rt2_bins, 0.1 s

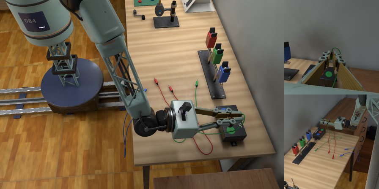R 773 868 161, -2 99 -10, 100 2 -1, 10. Camera 1164 513 920, -56 2 -82, 6 100 -2

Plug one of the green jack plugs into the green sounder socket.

0 128 128 125 128 128 128 255
